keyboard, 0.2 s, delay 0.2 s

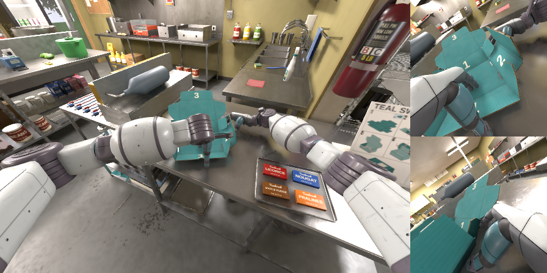R 103 532 664, -81 40 -43, -47 1 89, 61, tips 22 3 153, 22 114 155, 9 54 93. L -3 522 461, 4 100 -7, 14 -7 -99, 111, tips 21 7 153, 30 -123 155, 6 -125 154. Base. Head 0 42. Camera 551, 0 67 74, 100 0 0

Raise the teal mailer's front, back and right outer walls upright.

R> a4 r1 w3 q1 index 0 0 -1 L> a2 r6 w10 k1 q1 l1 x1 middle 0 1 0
